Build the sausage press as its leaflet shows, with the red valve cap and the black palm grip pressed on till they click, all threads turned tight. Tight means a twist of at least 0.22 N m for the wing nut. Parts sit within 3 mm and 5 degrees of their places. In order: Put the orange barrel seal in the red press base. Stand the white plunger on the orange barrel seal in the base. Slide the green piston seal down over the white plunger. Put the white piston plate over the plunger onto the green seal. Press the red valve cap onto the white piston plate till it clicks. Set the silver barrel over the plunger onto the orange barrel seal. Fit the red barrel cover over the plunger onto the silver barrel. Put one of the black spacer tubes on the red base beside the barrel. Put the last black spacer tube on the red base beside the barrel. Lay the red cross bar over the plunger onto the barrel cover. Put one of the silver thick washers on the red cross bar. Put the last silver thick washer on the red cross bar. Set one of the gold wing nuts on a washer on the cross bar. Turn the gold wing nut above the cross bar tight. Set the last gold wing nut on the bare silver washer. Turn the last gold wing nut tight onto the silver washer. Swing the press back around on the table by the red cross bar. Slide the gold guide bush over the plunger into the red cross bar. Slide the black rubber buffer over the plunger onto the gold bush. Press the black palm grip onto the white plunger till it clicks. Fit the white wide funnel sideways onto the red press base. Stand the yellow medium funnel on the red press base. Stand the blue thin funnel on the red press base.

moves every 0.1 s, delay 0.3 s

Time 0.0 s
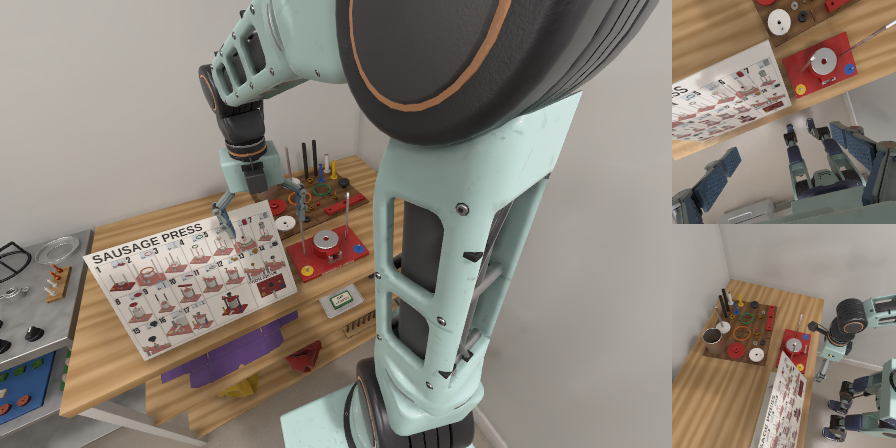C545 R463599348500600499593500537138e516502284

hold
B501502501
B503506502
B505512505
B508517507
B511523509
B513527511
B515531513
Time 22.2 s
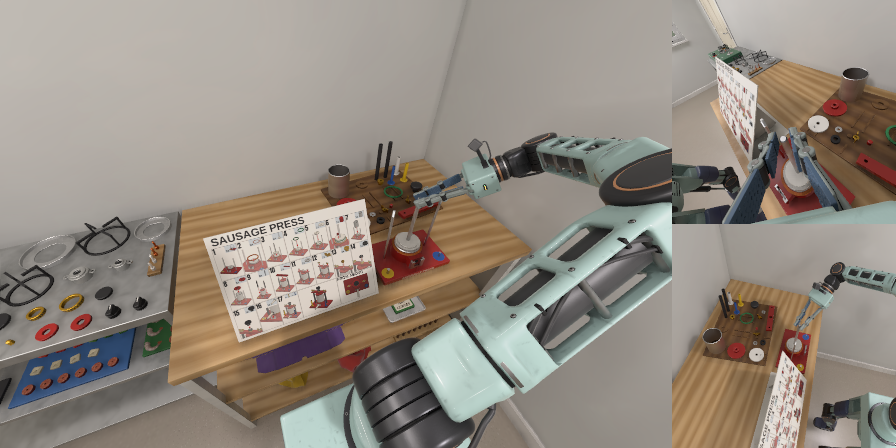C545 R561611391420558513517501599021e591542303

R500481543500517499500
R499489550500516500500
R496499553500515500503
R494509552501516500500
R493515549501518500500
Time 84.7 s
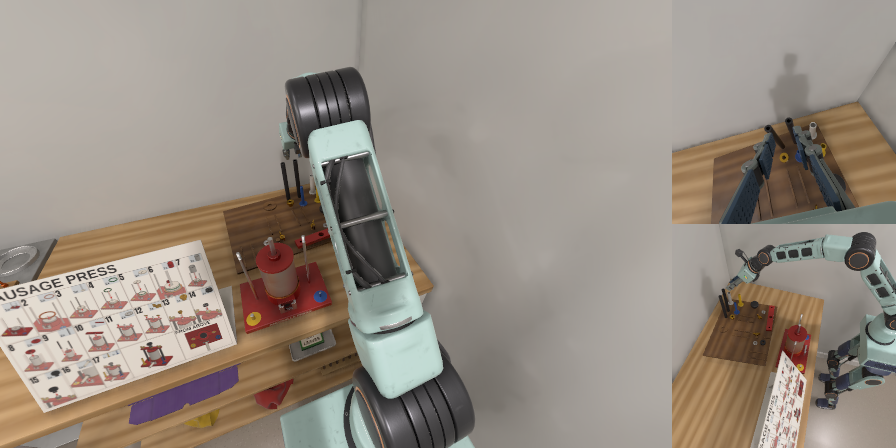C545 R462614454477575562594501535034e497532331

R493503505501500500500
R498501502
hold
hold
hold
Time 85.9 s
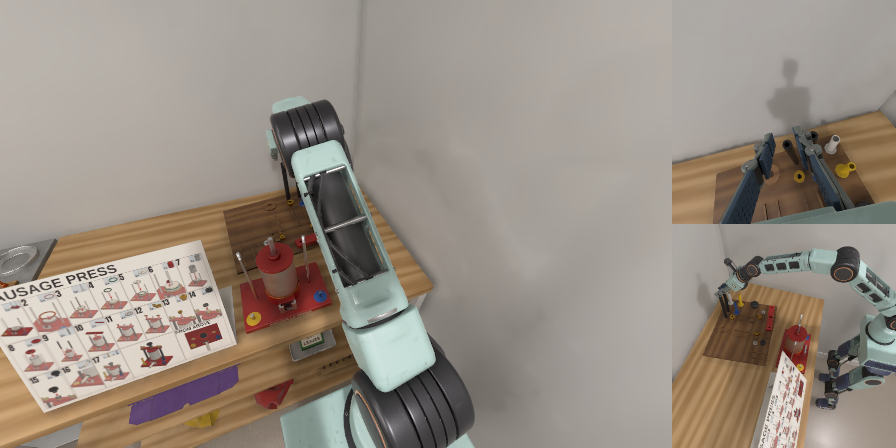C545 R449620463475571566593500535034e491542337

R500516501
R500522501
R500521501
R500517500
R500511500501500500500
hold
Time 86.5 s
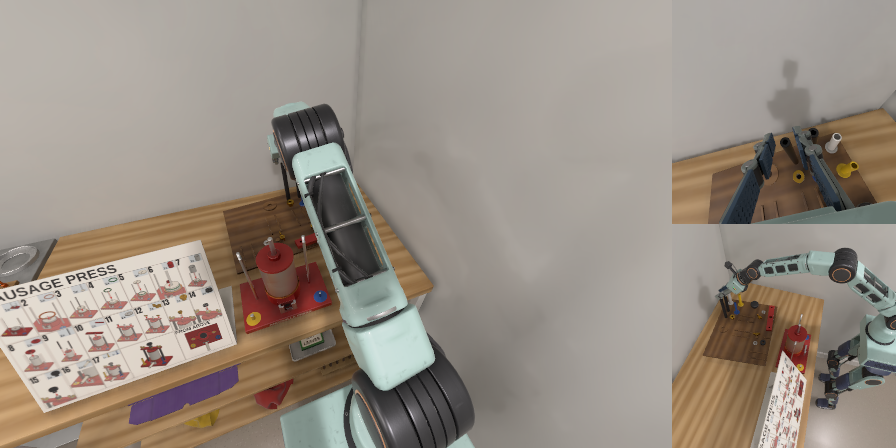C545 R449625463475571565593500536034e491545338

R500502500
R500500500
R500501500500500500475
hold
R500500500
hold
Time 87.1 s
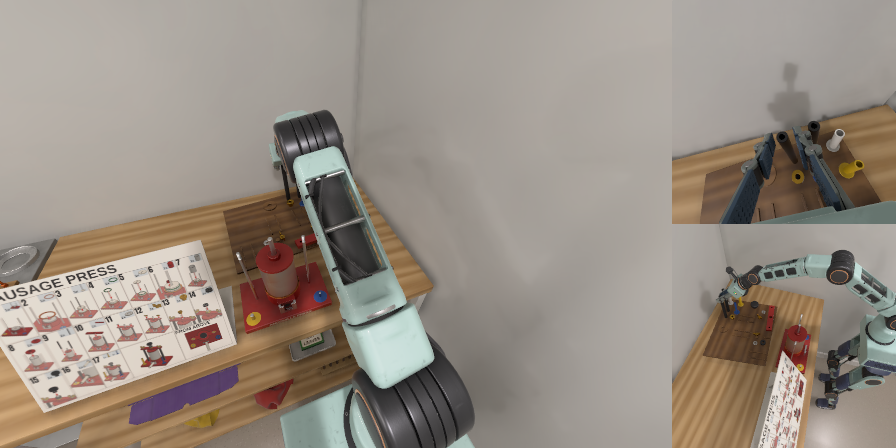C545 R449631463475571566593500535034e491547340

hold
hold
hold
hold
R500488500
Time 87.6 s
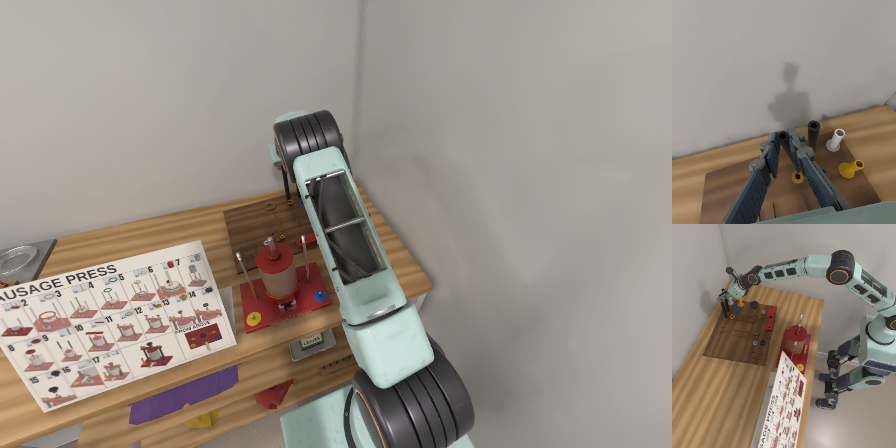C545 R449631463475571566593500535017e491547340

R500475500
R501462499499502500500
R502454497498505500500
R502451491497508499500
R503453484496511499500
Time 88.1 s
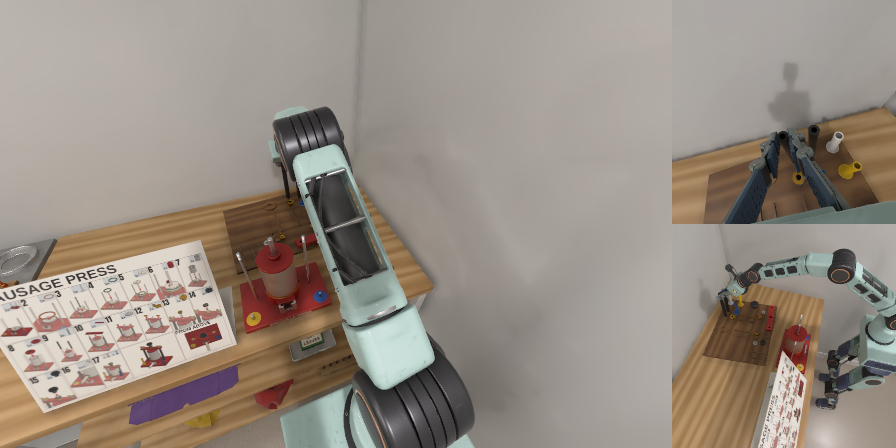C545 R449626463475571566593500536017e491545338

R504457474495513499500
R506463465494514498500
R506469459494515498500
R506472456493516499500
R508475454494516500500
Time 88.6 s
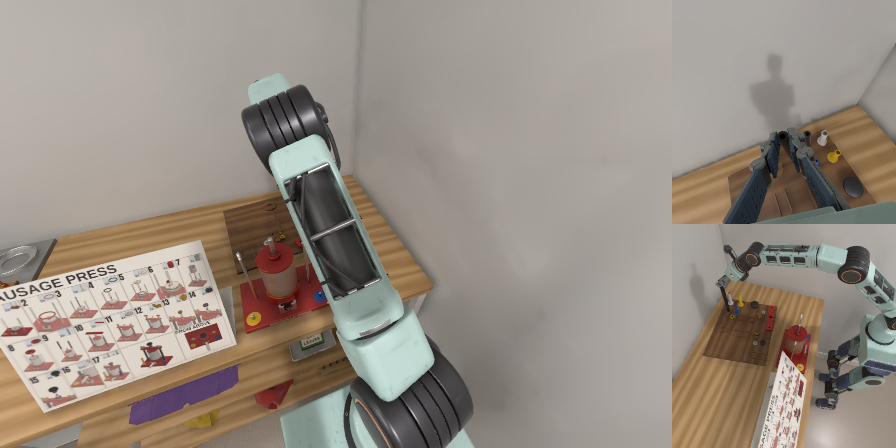C545 R451601456486575565598501520017e485535327

R509477454495516500500
R511479452496516500500e491483463
R512481453498517500500e493485462
R513482453500517499500
R515483452501518499500
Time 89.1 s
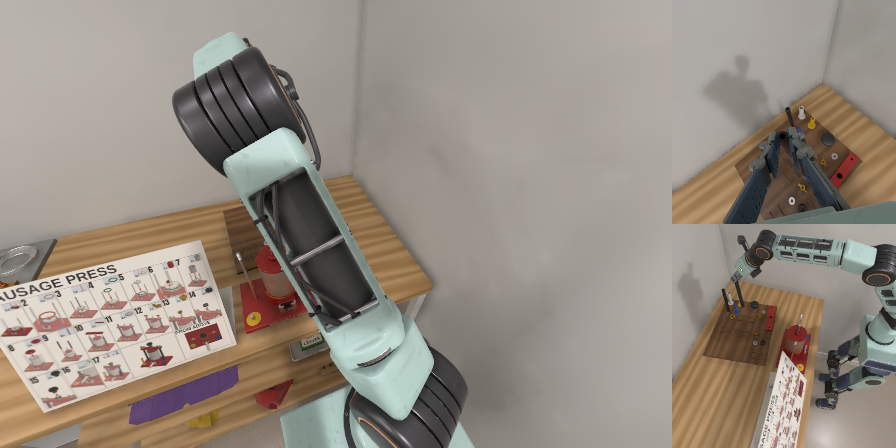C545 R455586433504581558600501492017e480523309

R515485451501518498500
R515488452501518498500
R515490453502519498500
R515491454502519497500
R514493453502518496500
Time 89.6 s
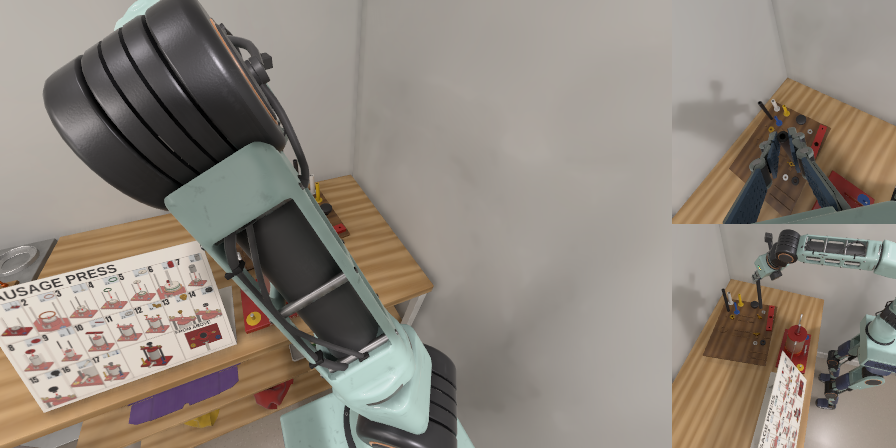C545 R462576408522581555593501462017e479514287

R513495454503518496500e496500472
R512497456503518496500e493503474
R512499456502518496500e492504477
R512500457502518496500e492504480
R512502459502517496500
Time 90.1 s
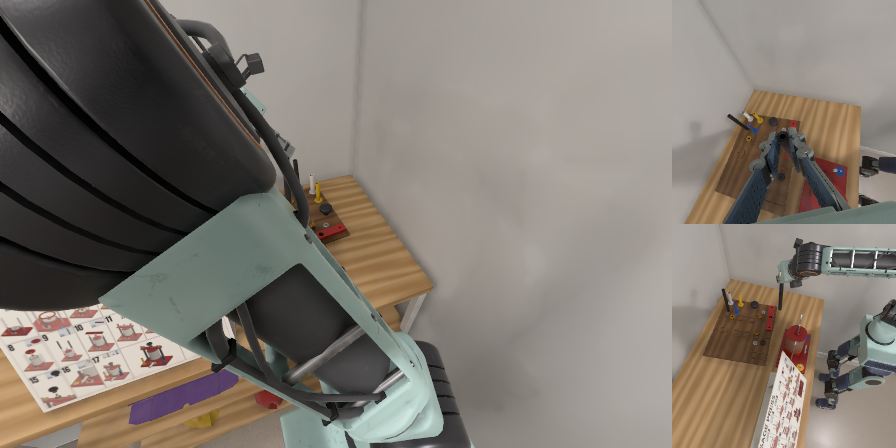C545 R470571383542576549575500434017e480511271

R510503467501514497500
R507503476500511498500
R504502488499506499500
R501502496
hold
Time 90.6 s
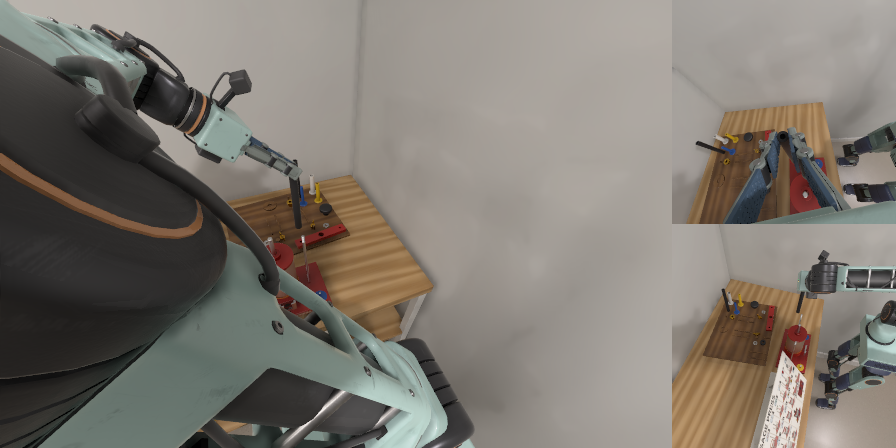C545 R477571362560571537552500415017e478513260

R500500500
R500500500
R500504501
R501507501500500499500
R500508501
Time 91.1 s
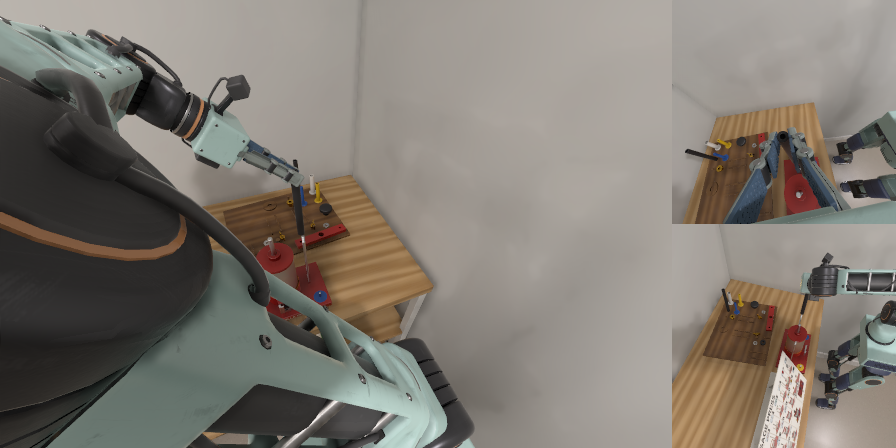C545 R478571358562571533548499412017e477513259

R500508500
R500507500
R500506500
hold
R500501500
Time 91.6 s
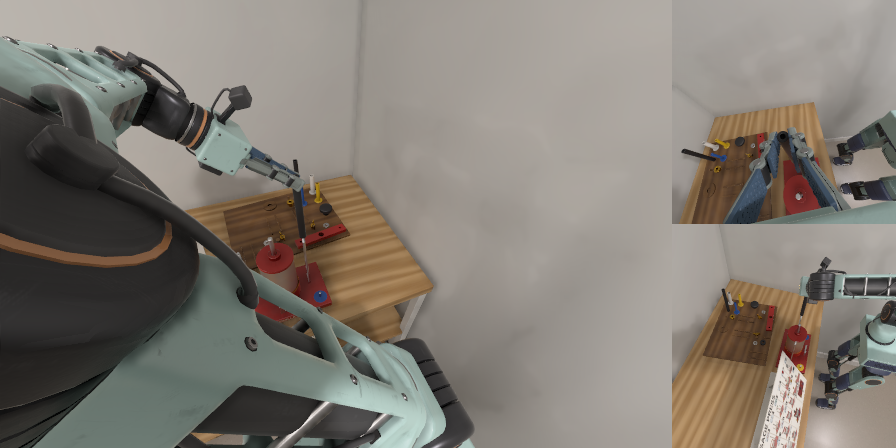C545 R478575359563570533547499412017e476514259

hold
hold
R500511500
R500523500
R500535500
R499541500
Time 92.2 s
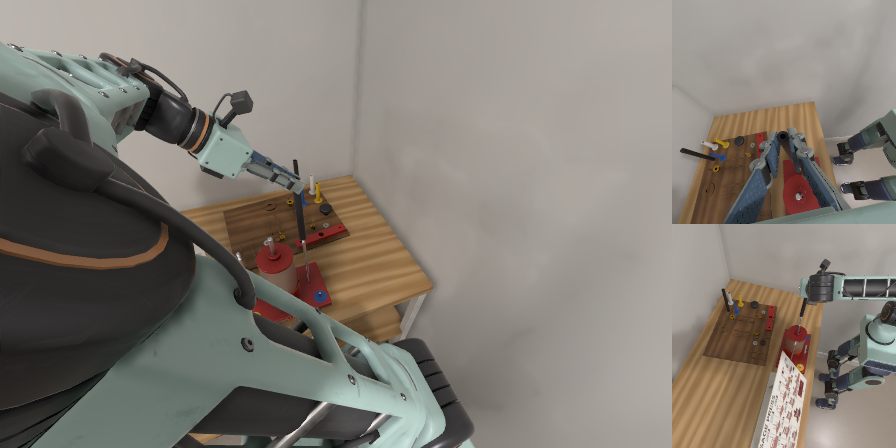C545 R478577359563570533548499412017e475515259

R500544500
R500545500
R499546499
R499545500
R499545500
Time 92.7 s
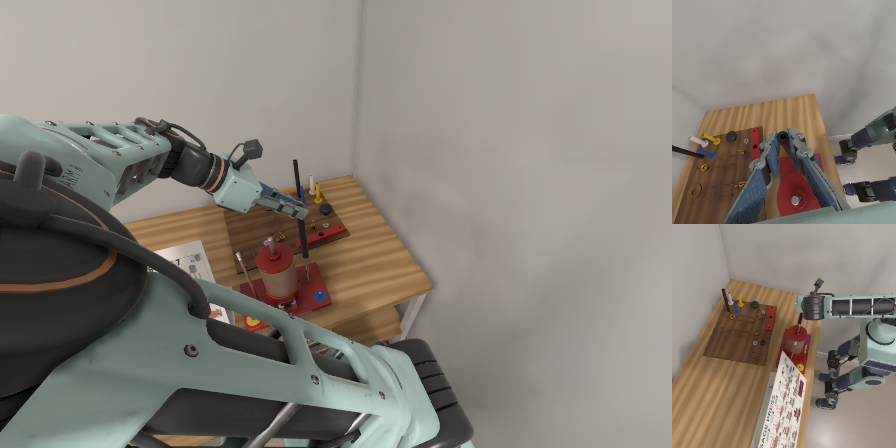C545 R478597359563570533547498412017e468520259

R500543500
R500535500
R499526500
R499517500
R499511500
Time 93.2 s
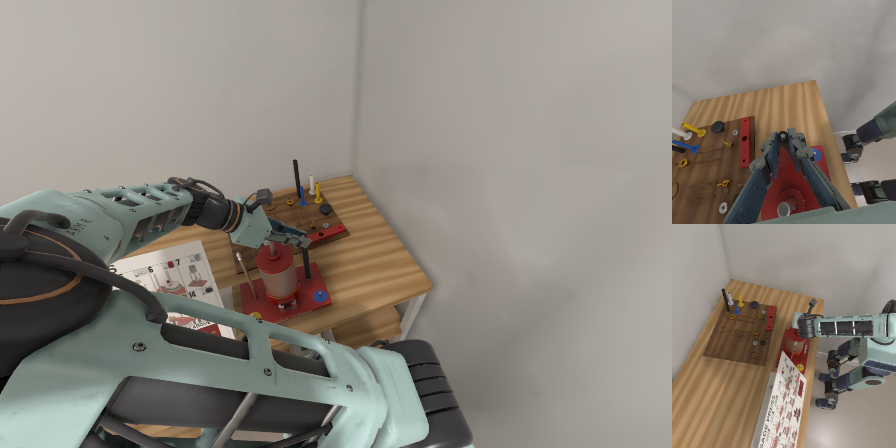C545 R478622359563570533547499412017e458529262

R500505500
hold
hold
R499503500500500500510
hold
R500501501
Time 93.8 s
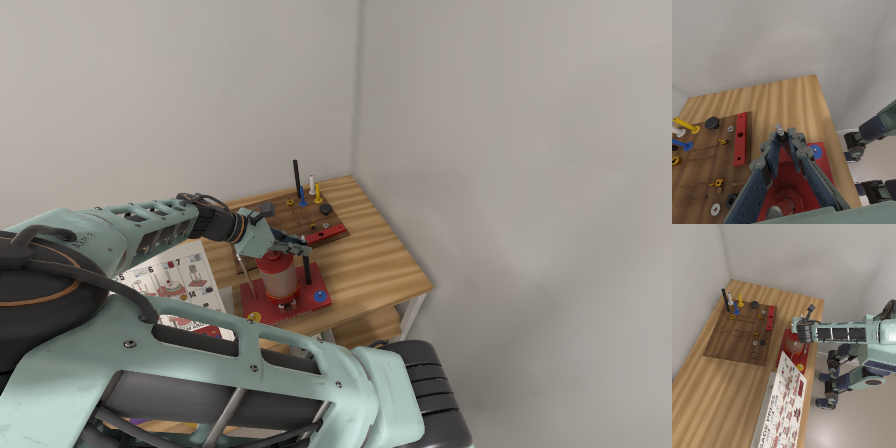C545 R478628359563570533547499412017e454533263

hold
R500493500
R500482500
R501468502500498500500
R502456506500497499500
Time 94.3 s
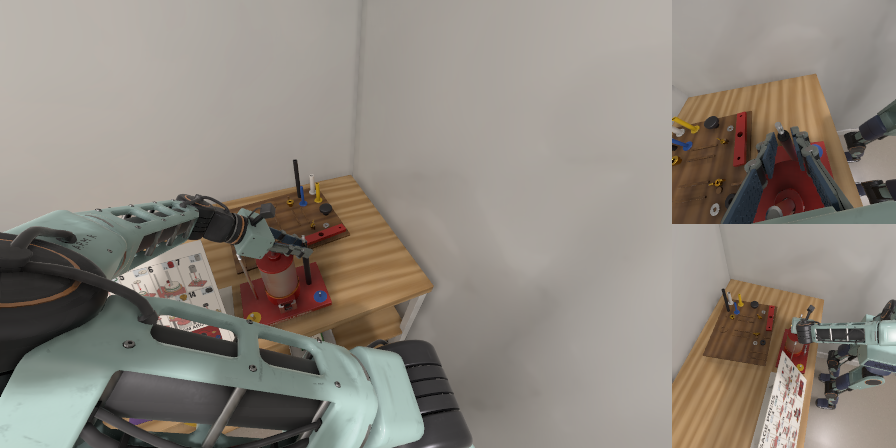C545 R478629359563570533547499412027e453534263

R502454515500493499500
R499462527500487500500
R497471536500483500500
R495478540500481500500
R493484543499481501507
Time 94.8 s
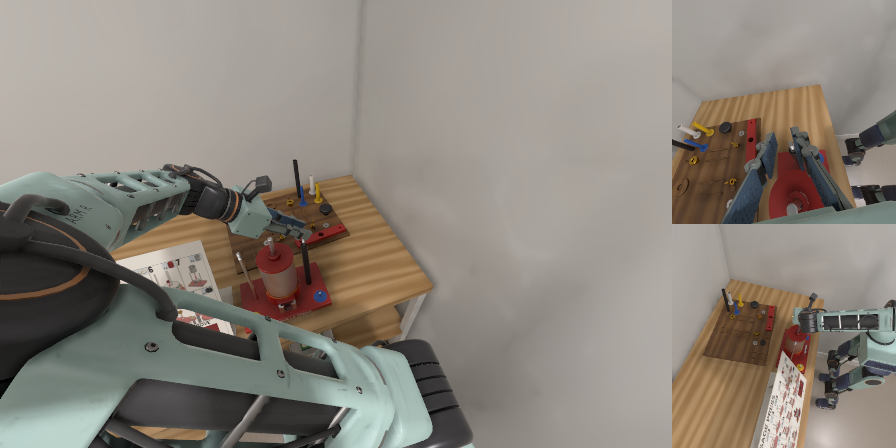C545 R478613361562570536551499414027e462525261

R492488544499481501500
R492493546500481501500
R490498548500481501500
R489503550500481501500
R488507552500481501500
